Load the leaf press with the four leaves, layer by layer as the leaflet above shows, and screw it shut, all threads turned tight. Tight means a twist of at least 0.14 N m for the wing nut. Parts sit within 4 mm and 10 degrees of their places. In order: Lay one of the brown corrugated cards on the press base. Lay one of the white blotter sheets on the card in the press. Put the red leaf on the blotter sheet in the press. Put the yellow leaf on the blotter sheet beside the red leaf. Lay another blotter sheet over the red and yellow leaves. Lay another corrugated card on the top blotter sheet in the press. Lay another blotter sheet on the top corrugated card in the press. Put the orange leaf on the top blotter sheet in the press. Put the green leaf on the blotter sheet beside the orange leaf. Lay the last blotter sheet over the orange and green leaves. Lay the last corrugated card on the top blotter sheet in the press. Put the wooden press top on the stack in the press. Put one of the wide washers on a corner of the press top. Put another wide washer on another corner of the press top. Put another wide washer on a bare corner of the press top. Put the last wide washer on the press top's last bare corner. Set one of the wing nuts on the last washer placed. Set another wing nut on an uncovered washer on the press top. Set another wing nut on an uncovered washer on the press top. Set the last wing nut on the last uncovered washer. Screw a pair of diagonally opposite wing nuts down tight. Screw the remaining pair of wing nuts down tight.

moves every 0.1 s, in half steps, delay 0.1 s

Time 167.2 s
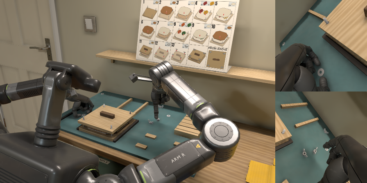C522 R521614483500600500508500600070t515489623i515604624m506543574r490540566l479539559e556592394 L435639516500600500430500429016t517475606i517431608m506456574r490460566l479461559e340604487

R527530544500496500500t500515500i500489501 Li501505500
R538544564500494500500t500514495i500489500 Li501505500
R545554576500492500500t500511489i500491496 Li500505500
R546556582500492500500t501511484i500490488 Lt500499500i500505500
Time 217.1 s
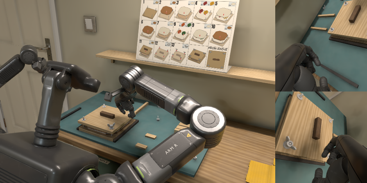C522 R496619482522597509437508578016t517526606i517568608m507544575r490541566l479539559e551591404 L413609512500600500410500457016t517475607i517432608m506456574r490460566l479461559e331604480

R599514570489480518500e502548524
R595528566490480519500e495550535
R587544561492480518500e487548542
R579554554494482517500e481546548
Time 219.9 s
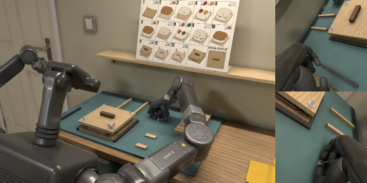C522 R524639503500600500420500559007t517531606i518561607m507544575r490541566l479539559e547610417 L413609512500600500410500457016t517475607i517432608m506456574r490460566l479461559e331604480

Rt500503500i500496500
Rt500504500i500495500
Ri500495500
Rt500500499i500499499m500500499
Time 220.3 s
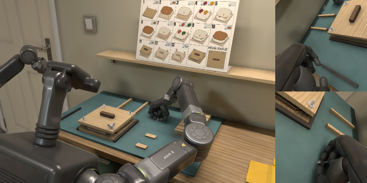C522 R524639503500600500420500559002t517534607i518558608m507544575r490541566l479539559e547610417 L413609512500600500410500457016t517475607i517432608m506456574r490460566l479461559e331604480

Rt501502498i501498498m500500497r500500498l500501499
Rt501503498i501497498r500500497l501500497
R501498497t501504498i501496499m500500497l501500497
R501494497m500500497r500500497l501500497
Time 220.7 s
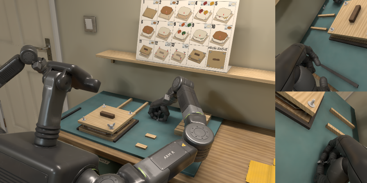C522 R524639503500600500420500559002t518534606i519557607m507544571r490540563l479539557e547610417 L413609512500600500410500457016t517475607i517432608m506456574r490460566l479461559e331604480

R501490497t500504499m500500497r500500497
R500484496i500496498m500500497l500500498
R497476495502504499500i500495498m500500497r500500497l500500498
R494472497502512499500
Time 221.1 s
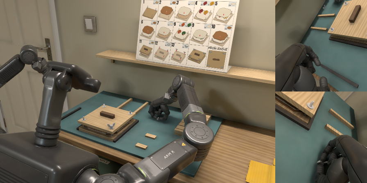C522 R524637503500600500420500560001t518534606i518557607m507544567r491540560l479539554e547608416 L413609512500600500410500457016t517475607i517432608m506456574r490460566l479461559e331604480

R488472495500524500500m500500497r499501497l500501498
R482476492500538500500e516480475
R476478490500550500500t500505498m500500497e518476467
R472480491501554502500m500501498r500501499l500501499e516476471
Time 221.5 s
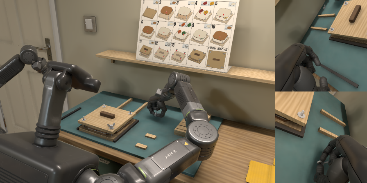C522 R521632502500600500438501578001t518534606i518557608m507544564r490541557l479540552e550604411 L413608512500600500410500457016t517475607i517432608m506456574r490460566l479461559e331604480

R470480492501556502500e510472476
R470484492500558500500e504466482
R470480492500560500500r500501499l500501499
R471480489501558502500
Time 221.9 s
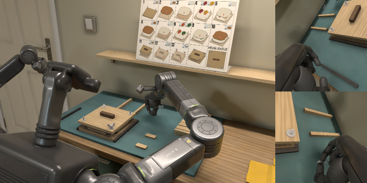C522 R514629501500600500474500597002t518534606i518557608m507545563r490542556l478541551e551597407 L413609512500600500410500457016t517475607i517432608m506456574r490460566l479461559e331604480

R469478490501558502500
R470480492500558500500
R470482492500560500500e470454517
R470482492500558500500e463454523
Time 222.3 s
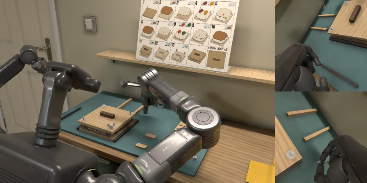C522 R508625499500600500516500599002t518534606i518557608m507545563r490542556l478542551e547588409 L413609512500600500410500457016t517475607i517432608m506456574r490460566l479461559e331604480

R472480491500558500500e458458528
R472482491500558500500e455462530
R469480490500558500500e450464533
R470482492500558500500e444468536
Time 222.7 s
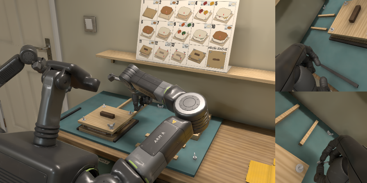C522 R502621498500600500555500584002t518534606i518557608m507545563r490542556l478542551e538580414 L413609512500600500410500457016t517475607i517432608m506456574r490460566l479461559e331604480

R470480492500558500500e440470536
R472482491498558501500e438476537
R474482490500554500500e441480533
R476484490500548500500e446486530
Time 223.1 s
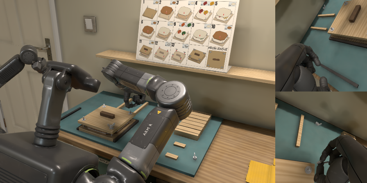C522 R496618496500600500584500554002t518534606i518557608m507545563r490542556l478542551e526574421 L413608512500600500410500457016t517475607i517432608m506456574r490460566l479461559e331604480

R483492494500534500500e460494523
R491500496500520500500
R495506496500510500500
hold
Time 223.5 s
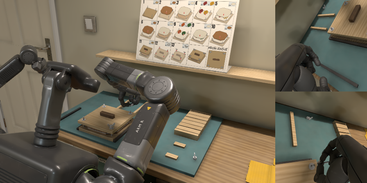C522 R493618496500600500592500538002t518534606i518557608m507545563r490542556l478542551e520573424 L413609512500600500410500457016t517475607i517432608m506456574r490460566l479461559e331604480

R501500497
R501500497
hold
hold
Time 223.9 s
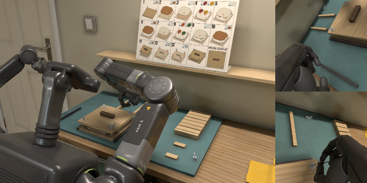C522 R493618496500600500592499538002t518534606i518557608m507545563r490542556l478542551e520573424 L413608512500600500410500457016t517475607i517432608m506456574r490460566l479461559e331604480

R501504497504482507500
R499508498507468512500
R502512499506476510500
R501512497
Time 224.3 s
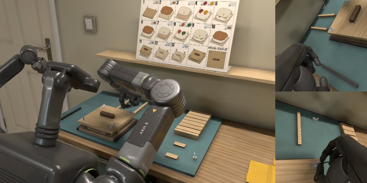C522 R493620496494600503586503551002t518534606i518557608m507545563r490542556l478542551e526575422 L413608512500600500410500457016t517475607i517432608m506456574r490460566l479461559e331604480

R499512498
R499510498
R501508497
R501508497
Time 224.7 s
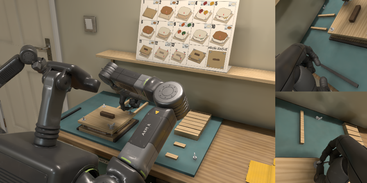C522 R492622496494600503586503552002t518534606i518557608m507545563r490542556l478542551e527576422 L413609512500600500410500457016t517475607i517432608m506456574r490460566l479461559e331604480

R501508497
R501508497
R501506497
R501508497
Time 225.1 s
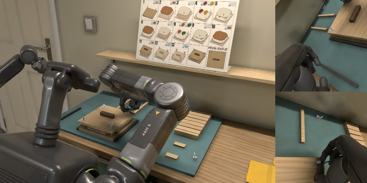C522 R492624496494600503586503552002t518534606i519557607m507545563r490542556l478542551e527577422 L413608512500600500410500457016t517475607i517432608m506456574r490460566l479461559e331604480

R503508496
hold
hold
hold
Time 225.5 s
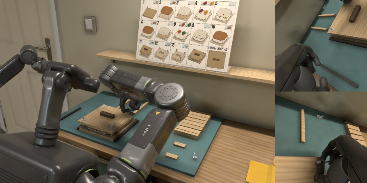C522 R492624496494600503585503552002t518534606i519556607m507545563r490542556l478542551e528577422 L413609512500600500410500457016t517475607i517432608m506456574r490460566l479461559e331604480

R501502497
R501498497
R501496497
R503496496
R504498495
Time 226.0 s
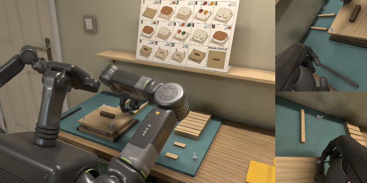C522 R493624496494600503586503552002t517534606i519557607m507545563r490542556l478542551e528577422 L413609512500600500410500457016t517475607i517432608m506456574r490460566l479461559e331604480

hold
R503502496
R501502497
R499504498
